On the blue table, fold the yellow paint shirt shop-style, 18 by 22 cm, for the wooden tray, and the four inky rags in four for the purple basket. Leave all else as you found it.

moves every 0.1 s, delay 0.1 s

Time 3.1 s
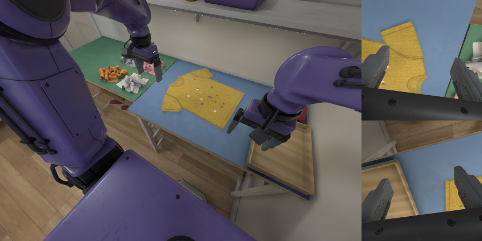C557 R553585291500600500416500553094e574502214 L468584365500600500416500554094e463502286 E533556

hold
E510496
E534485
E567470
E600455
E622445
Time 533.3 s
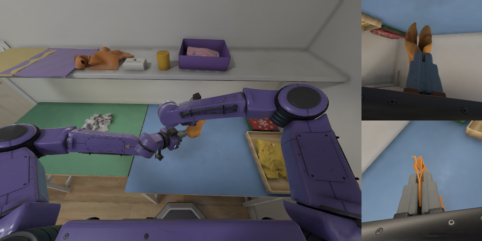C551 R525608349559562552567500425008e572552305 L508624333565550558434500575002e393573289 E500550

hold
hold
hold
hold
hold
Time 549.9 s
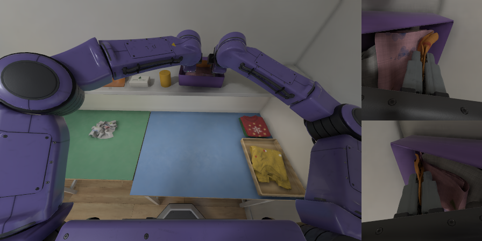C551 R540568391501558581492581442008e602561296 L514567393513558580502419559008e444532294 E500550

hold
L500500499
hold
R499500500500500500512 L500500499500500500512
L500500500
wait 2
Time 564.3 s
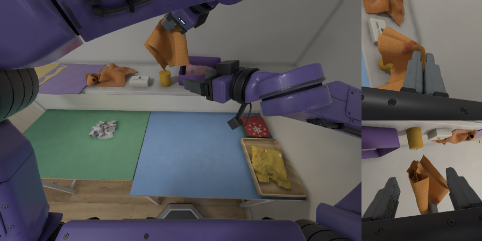C551 R513548330443534575421500439072e623555274 L492521358447547570541441570007e454512271 E500550

hold
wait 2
L500499500498502502500
R500499499 L500499500495504505500e498503505
R501499499499500499500 L500499500492507509500
R501498498 L500500500489509513500
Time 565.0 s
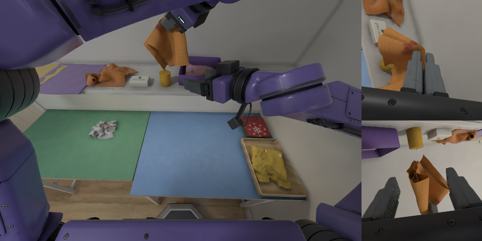C551 R514548330443534575421500439072e623555273 L492521358447547570546446571007e454512272 E500550

R501498498498501499500 L499500500487510515500
R500498498 L500500500486511515500
R500498499498501499500 L500499500486511515500
R500498499 L500500500486511515500
R501497499498500499500 L499500500487512516500
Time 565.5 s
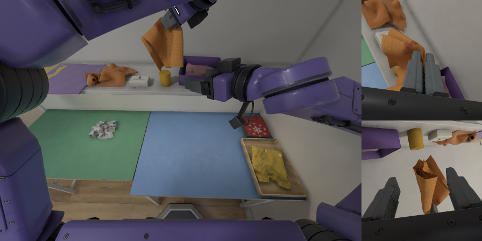C551 R514547329444537574420500440072e623553274 L492521358447550569567474570007e453514274 E500550

L499500500487512516500
R501497498499500499500 L500500500487512516500e496504508
R500498498499500499500 L500500500486512515500
R500498498499500498500 L500500500486512515500
R500498499 L500500500487512515500
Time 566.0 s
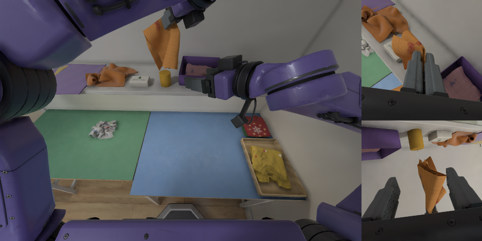C551 R514546328445539573420500440072e623552273 L492521358448552568580502559007e452516277 E500550

R501498499498500499500 L500500500487512515500
R501498499 L499499500487512515500
R501498499498500499500 L500499500487513515500
R501497499 L500500500487513515500
R501497499499500499500 L500500500487513515500
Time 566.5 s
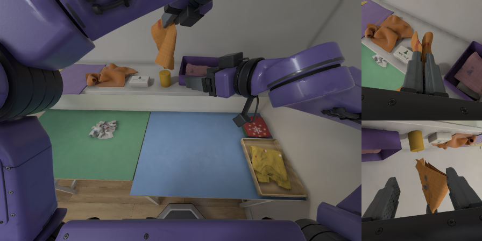C551 R515545328445541573420500440072e622551274 L492521358449553567586527544007e452517279 E500550

R501497498499500499500 L499500500486513515500
R501498498499500499500 L499500499486513515500e499506508
R501498498499500499500 L500500499487513515500
R500498499499500499500 L500500500489511513500
R500498500499500499500 L500500500492508510500
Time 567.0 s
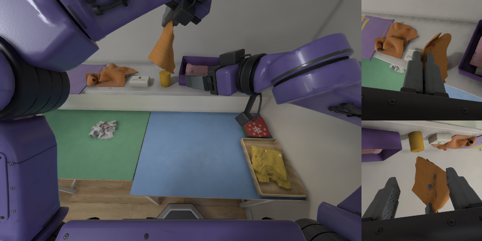C551 R515545327446543572420500440072e622550273 L492521358450555566584550521007e451519282 E500550

R500499500
L500500500
L500499500499501501500
hold
hold
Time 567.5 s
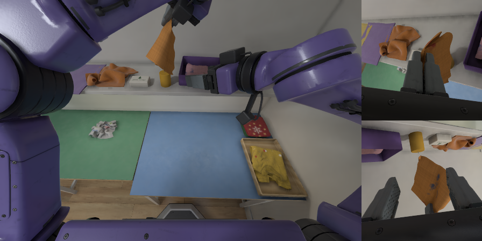C551 R515544327446544572420500440072e622550273 L492521358450556566582555516007e451519282 E500550

hold
hold
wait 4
R497501503502501501500 L500499501503500500500
R494502507505502503500 L500497502507500500500
R490504511508503506500 L500495504513501499500
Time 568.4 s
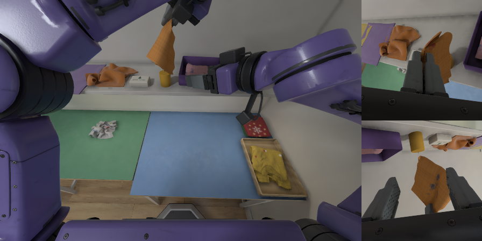C551 R514545328446542573420500441072e621550274 L492521358450554567582555517007e451519282 E500550

R487505515511504507500 L500493506517501499500
R485505516513505508500 L500492507519501498500
R485504517514505509500 L500491508520501498500e487500501
R486503517514505509500 L501491507520501498500e488501502
R487502517514505509500 L501491507520501499500
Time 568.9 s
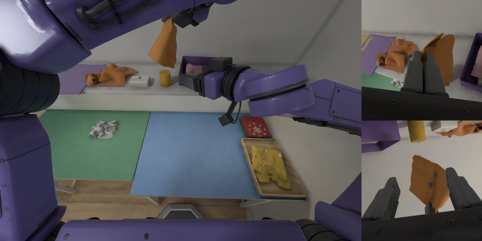C551 R510546334447525581416501445072e619553279 L492518360451538578583548528007e446519282 E500550

R488500517515505509500e488515521 L501491507520501499500
R488499516515505509500 L501491507520501499500
R489498516515505509500 L501491507520502497500
R489497517514505508500 L501492507520503496500
R490496517514505507500 L501492506519505495500e488502501
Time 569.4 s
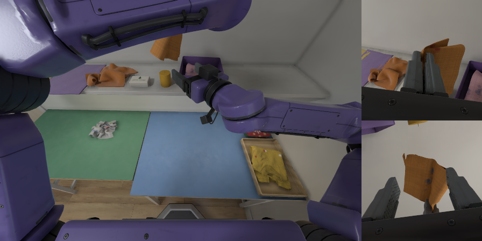C551 R505546341452503588412500452072e613558287 L493514363453516587585537539007e442518282 E500550

R490496517514505507500 L500492506519505495500e488503502
R490496517514505506500 L500492506519506494500e488503502
R491496517514505506500 L500492507519506494500e489502502
R491496517514505506500e482510515 L501492507519506494500e491502502
R491497516513504506500e482488510 L501492506518506494500e492502503
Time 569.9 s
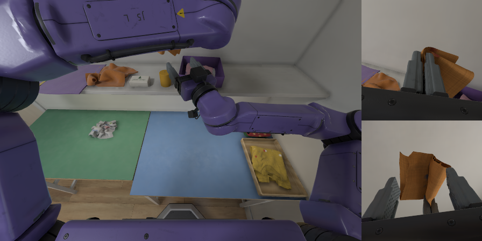C551 R501544348459482589409501458072e606563294 L493511366460496592590519540007e437519283 E500550

R491497514512504506500e477451501 L500492506517505495500
R493497514512504505500e474428492 L500493505516505495500
R497496513511504504500e471430489 L499493504514504496500
R499495512509504504500e473449491 L499494502512504496500
R500496510506503503500e479469495 L500496502509503497500
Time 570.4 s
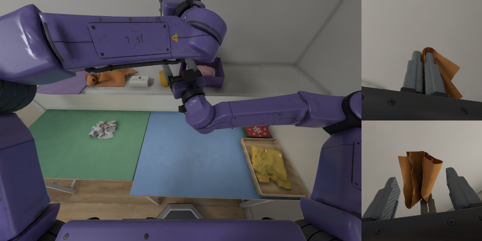C551 R498543355466463586407501464072e597543293 L493508368466476591593503536007e436520284 E500550

Re487485498
L501499501503501499500
hold
hold
hold
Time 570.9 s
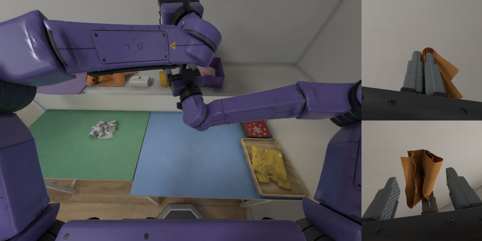C551 R498543356468460586406500465072e593539292 L493507369467472590594500534007e435520284 E500550

hold
hold
hold
hold
hold
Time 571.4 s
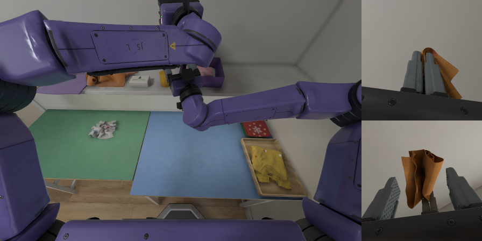C551 R498543356468460586406500465072e593539292 L493507369467472590594500534007e435520284 E500550

L500500500
hold
hold
hold
hold
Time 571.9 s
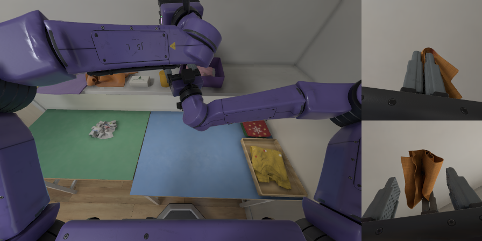C551 R498543356468460586406500465072e593539292 L493507369467472590594500534007e435520284 E500550

R497499500501500500484
R493498501
R488497503
R484496505
R481495505
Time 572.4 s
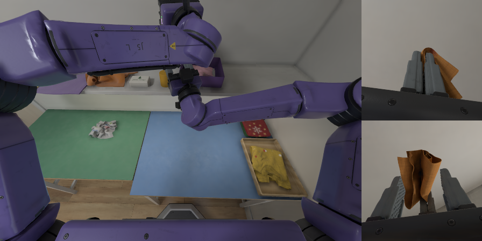C551 R495542357468459585406500465056e590539294 L493507369467472590594500534007e435520284 E500550

R481495505
R484495504
R488496503
R492498501
hold
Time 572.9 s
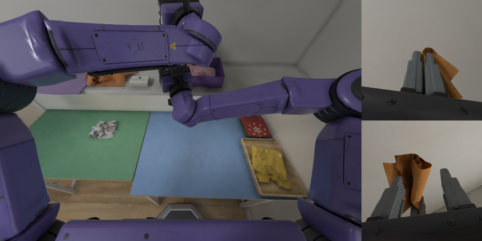C551 R489540359468459585406500465056e585538296 L493507369467472590594500534007e435520284 E500550

hold
hold
R499498503500500500488
R498497506
R496494509
